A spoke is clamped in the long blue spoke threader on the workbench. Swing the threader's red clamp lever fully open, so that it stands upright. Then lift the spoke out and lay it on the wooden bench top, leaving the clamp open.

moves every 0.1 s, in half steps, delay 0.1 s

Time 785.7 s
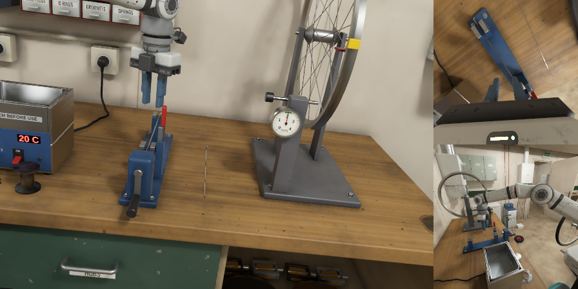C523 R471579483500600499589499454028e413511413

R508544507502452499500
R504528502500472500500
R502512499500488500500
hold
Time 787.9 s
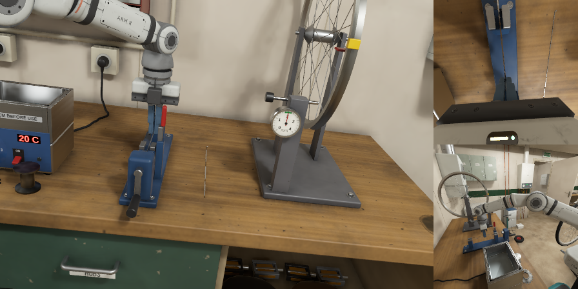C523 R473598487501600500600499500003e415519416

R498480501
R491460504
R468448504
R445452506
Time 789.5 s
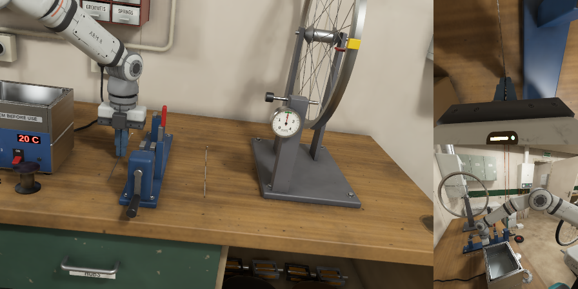C523 R453616487500600500600500499002e407514420

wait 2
R500510500
R500518500
R500520500
R500510500500500500514
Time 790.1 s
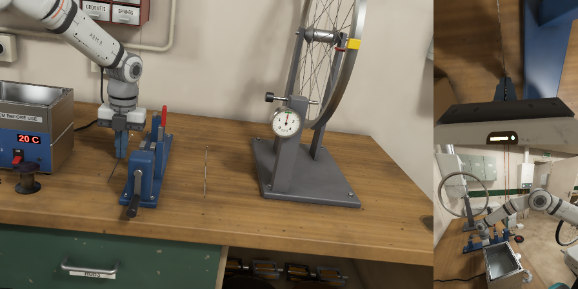C523 R453618487500600500600500499002e407515420

hold
hold
hold
R500496500
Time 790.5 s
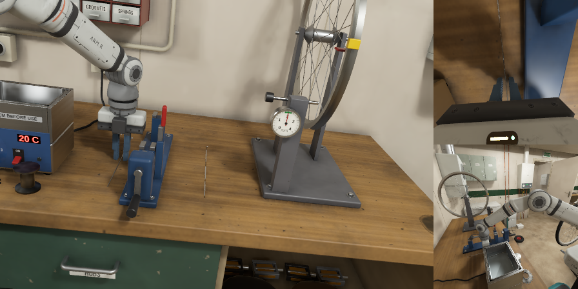C523 R453619488500600500600500499016e407516420

R500474500
R500444497500500500517
R501414494
R500398490500500500525
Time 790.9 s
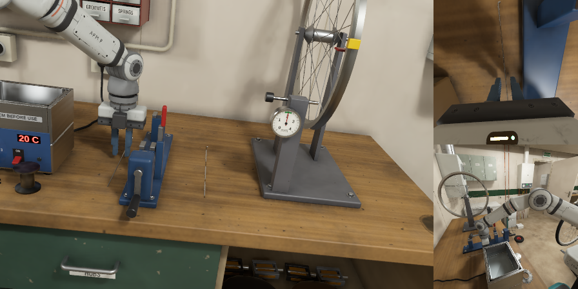C523 R453614487500600500600500499025e407513419

R501390484
R502392479498500501518
R499408476
R499432478
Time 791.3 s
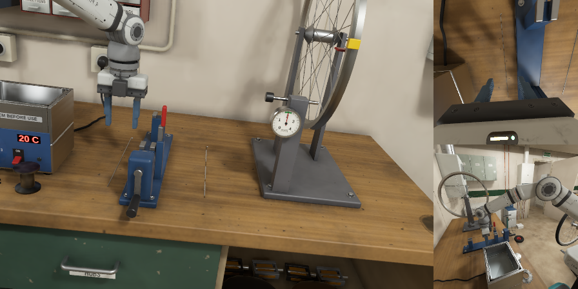C523 R453592484500600500600500499059e404501413

R499464486
R501486494
hold
hold
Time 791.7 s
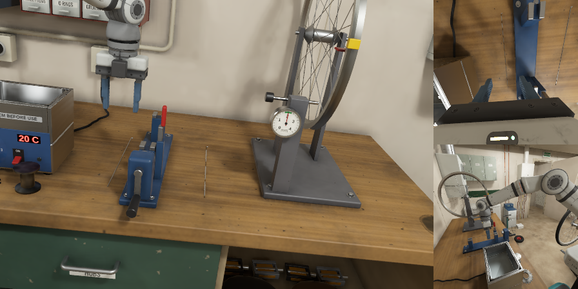C523 R453583481500600500600500500060e402496409

hold
hold
hold
hold
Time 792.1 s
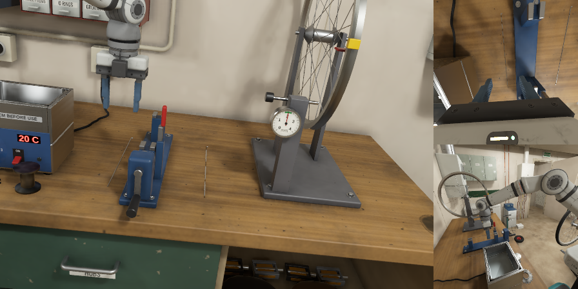C523 R453583481500600499600500499060e402496409

hold
hold
hold
hold
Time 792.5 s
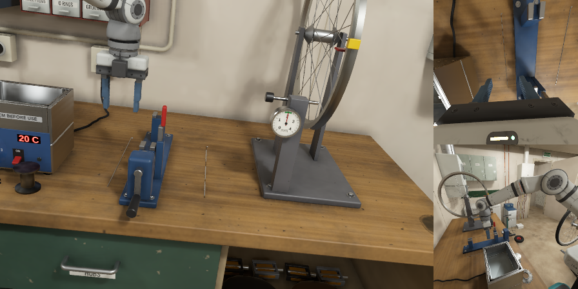C523 R453583481500600499600500499060e402496409

done
